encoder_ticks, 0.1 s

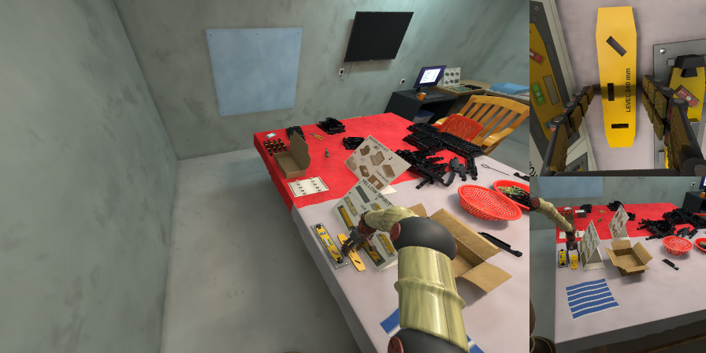R joints -6 42 31 68 0 39 -39, 697 68 25, -1 0 -100, -70 71 0, 72. Torso joints 225. Base. Camera 52 236 974, 64 39 -66, 52 -85 0
1981,2521,2399,2827,2045,2495,1607,72,225,0,0,2048

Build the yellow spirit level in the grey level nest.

1981,2521,2399,2827,2045,2496,1607,43,225,0,0,2048
